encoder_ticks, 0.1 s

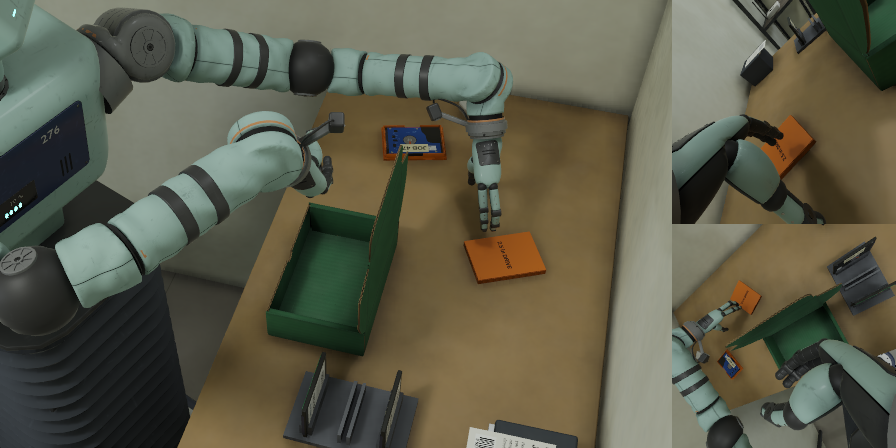R joints 112 22 -73 77 -76 68 -70, 411 232 327, -44 86 -25, 34 -10 -94, 30, tips 12 18 104, 17 61 105, 3 60 105. L joints 35 56 5 58 111 -98 -34, 531 507 55, 2 -1 -100, -70 71 -2, 81, tips 13 13 101, 18 -90 103, 3 -92 103. Torso joints 239. Base. Camera 958 -496 1211, -38 54 -75, 81 58 0
3320,2296,1220,2920,1183,2817,1250,30,12,18,104,17,61,105,3,60,105,2444,2684,2103,2712,3310,930,1662,81,13,13,101,18,-90,103,3,-92,103,239,0,0,2048

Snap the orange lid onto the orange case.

3320,2296,1220,2920,1183,2816,1249,30,12,18,104,17,61,105,3,60,105,2539,2643,2060,2632,3240,972,1650,81,13,15,101,18,-94,102,3,-94,103,239,0,0,2048
